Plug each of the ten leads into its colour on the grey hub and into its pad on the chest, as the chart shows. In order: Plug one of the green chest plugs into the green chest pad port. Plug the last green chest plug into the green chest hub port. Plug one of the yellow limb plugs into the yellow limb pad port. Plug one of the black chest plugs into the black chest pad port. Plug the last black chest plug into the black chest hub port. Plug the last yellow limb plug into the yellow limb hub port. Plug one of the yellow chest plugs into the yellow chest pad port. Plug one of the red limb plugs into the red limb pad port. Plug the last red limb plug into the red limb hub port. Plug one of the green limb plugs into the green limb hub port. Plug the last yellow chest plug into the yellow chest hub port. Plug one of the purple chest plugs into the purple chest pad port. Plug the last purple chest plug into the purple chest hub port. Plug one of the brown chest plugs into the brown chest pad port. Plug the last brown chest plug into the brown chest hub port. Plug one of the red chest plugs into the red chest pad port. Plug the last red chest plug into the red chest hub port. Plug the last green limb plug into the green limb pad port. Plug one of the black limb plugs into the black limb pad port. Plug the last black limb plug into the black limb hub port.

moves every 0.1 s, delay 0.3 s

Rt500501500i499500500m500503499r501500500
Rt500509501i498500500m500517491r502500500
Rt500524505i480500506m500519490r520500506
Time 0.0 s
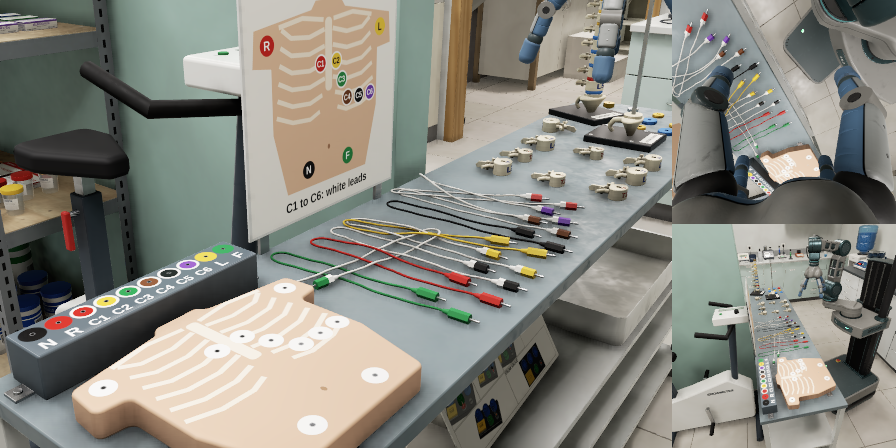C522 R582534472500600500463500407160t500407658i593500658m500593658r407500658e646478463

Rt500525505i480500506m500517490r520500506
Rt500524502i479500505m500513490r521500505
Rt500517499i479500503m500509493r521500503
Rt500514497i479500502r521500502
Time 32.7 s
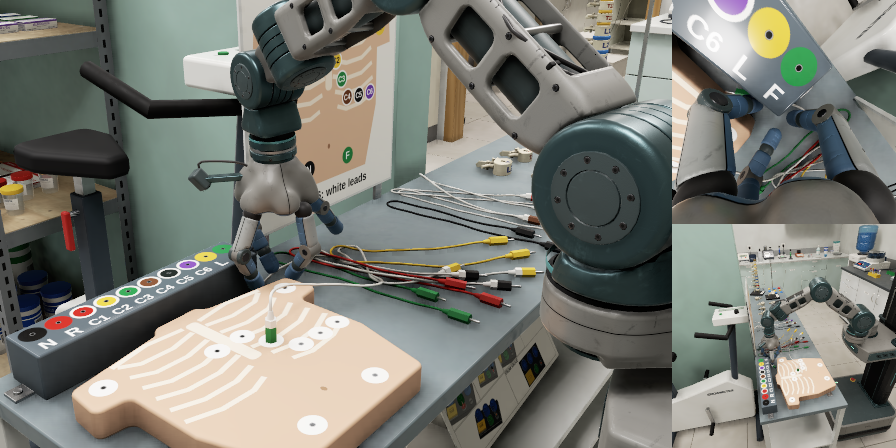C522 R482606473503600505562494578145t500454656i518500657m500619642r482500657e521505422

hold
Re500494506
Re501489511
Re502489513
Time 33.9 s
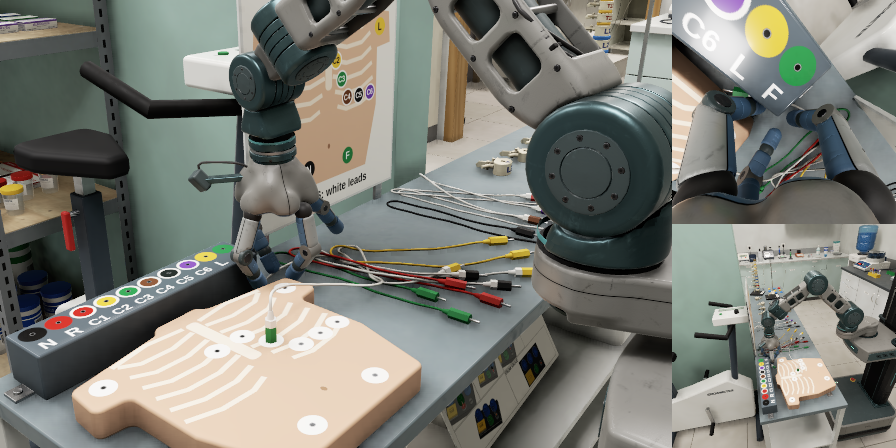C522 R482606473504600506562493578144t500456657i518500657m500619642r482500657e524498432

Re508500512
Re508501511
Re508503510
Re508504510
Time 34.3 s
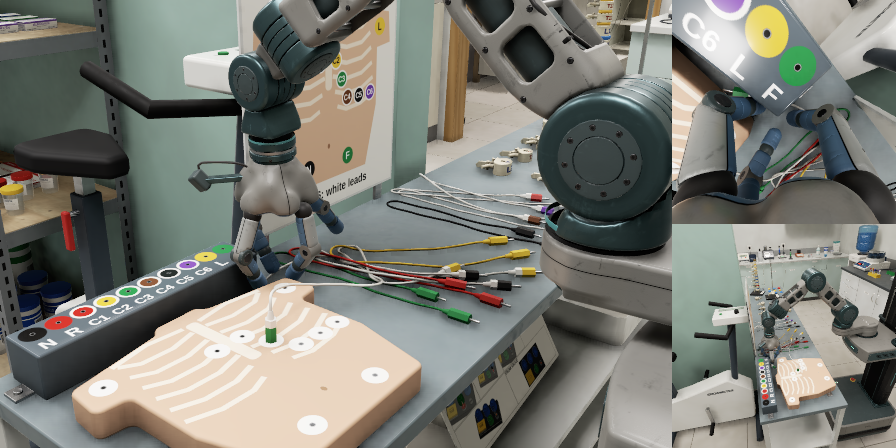C522 R482606473504600506562493578144t500456657i518500657m500619642r482500657e527497436

Re509505510
Re509506509
R500499500e509506507
R500489500e510500503
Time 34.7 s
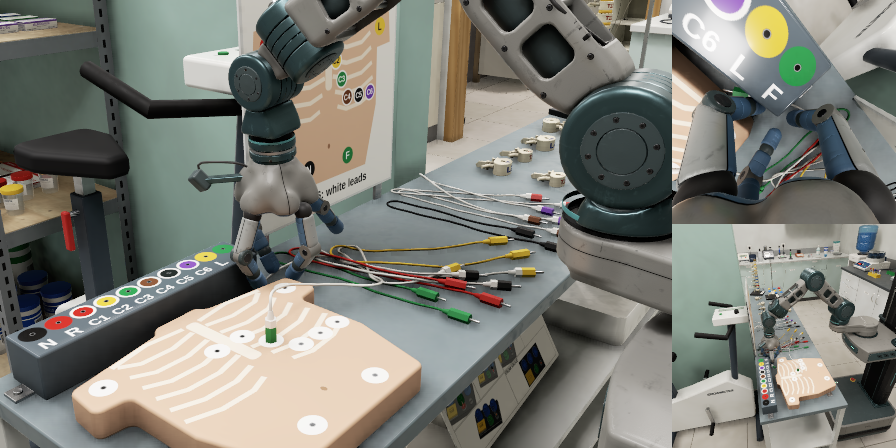C522 R482606473504600506562493578144t500456657i518500657m500619642r482500657e530498440

R500477500e510493499
R501469499
R502469498
R505475496498493500500
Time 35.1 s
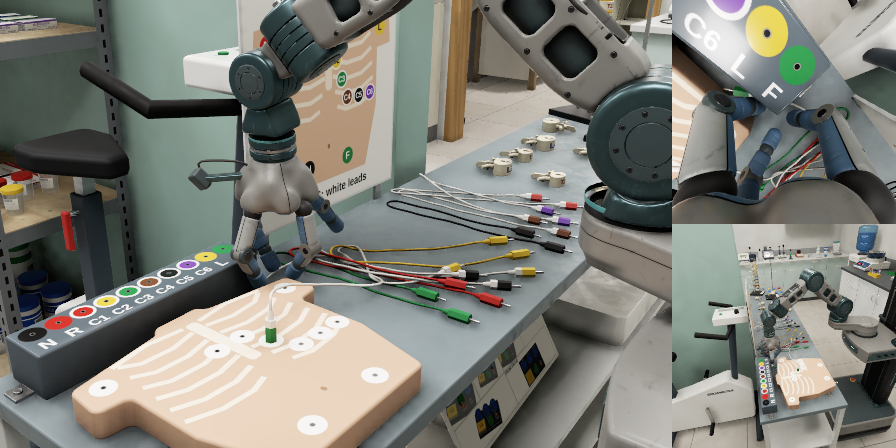C522 R482604473504600506562493578144t500456657i518500657m500619642r482500657e533499442

R507482494497485501500
R509487493496479502500
R509490492495476502500
R511492491494474502500
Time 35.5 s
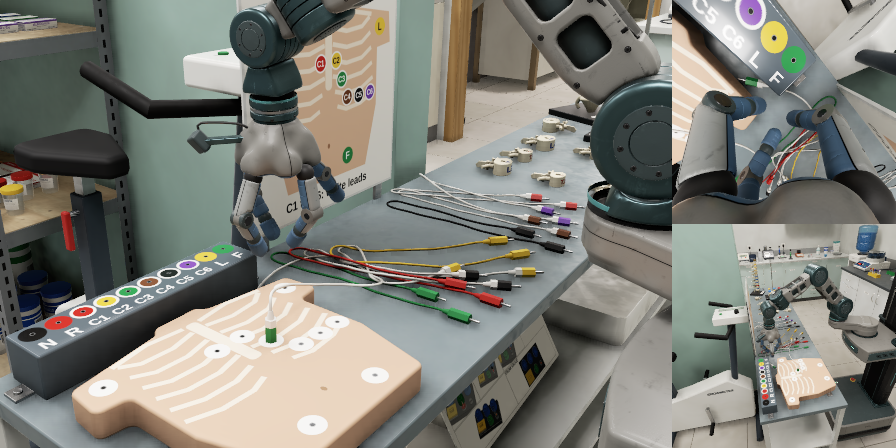C522 R484591472503600505556495582144t500456657i518500657m500619642r482500657e540493440

R511493490494473502500
R512493490493474501500
R511493490493474500500
R511493490494474500500
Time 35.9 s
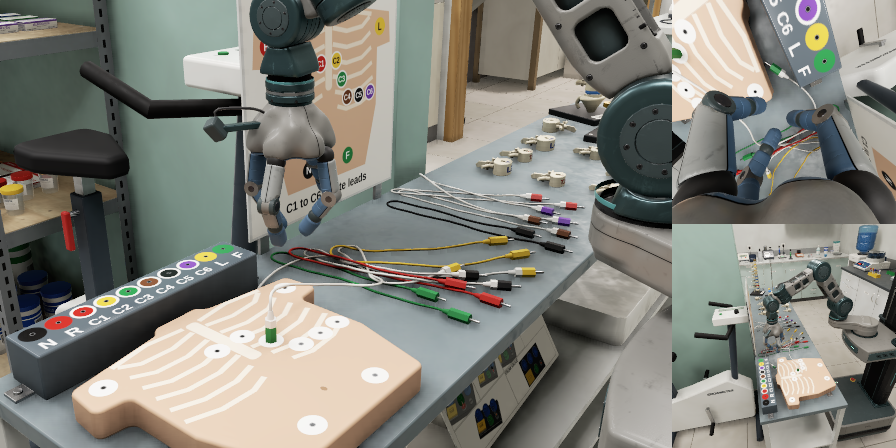C522 R487587468499600499528501596144t500456657i518500657m500619642r482500657e546490440

R511493490494474499500
R509493490493474498500
R505494491493474498500
R503496493493474497500
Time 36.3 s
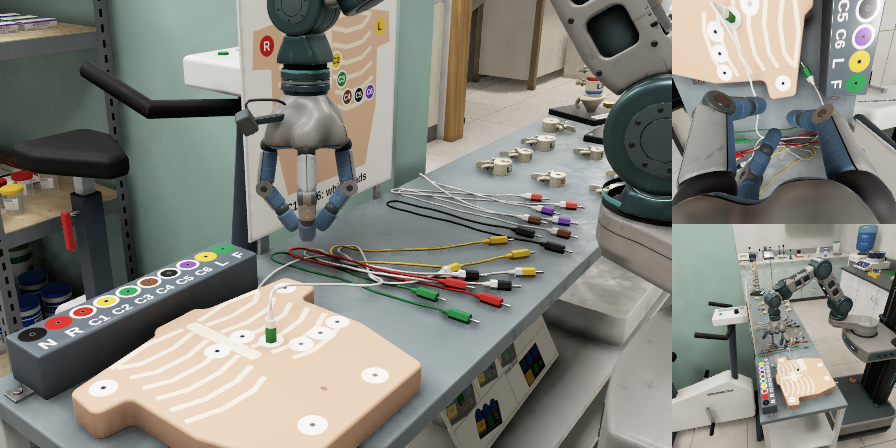C522 R493584463501599489485511598144t500456657i518500657m500619642r482500657e551489442

R501497494493474496500
R500497495493474494500
R499497496493475494500e481516507
R499498495493475493500e480517506
